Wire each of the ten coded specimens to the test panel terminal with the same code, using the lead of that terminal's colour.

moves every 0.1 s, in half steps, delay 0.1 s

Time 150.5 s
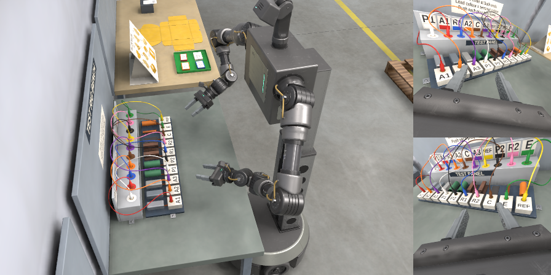C543 R469830660424542451446500584060e514765743 L486830553414527543544500590060e567784472

hold
hold
hold
hold
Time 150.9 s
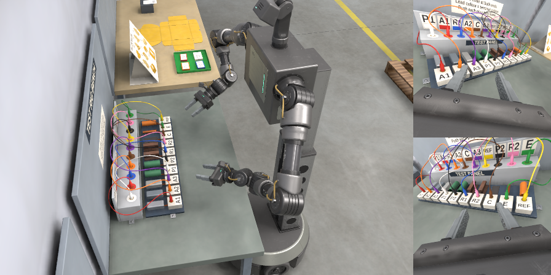C543 R469830660424542451446500584060e514765743 L486830553414527543544500590060e567784472

hold
hold
hold
hold
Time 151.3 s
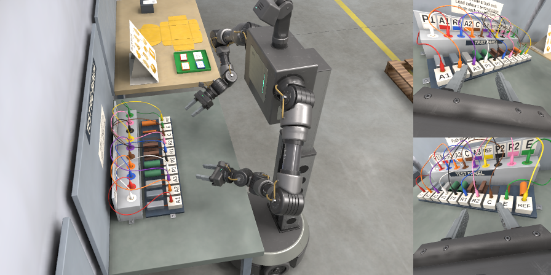C543 R469830660424542451446500584060e514765743 L486830553414527543544500590060e567784472

done
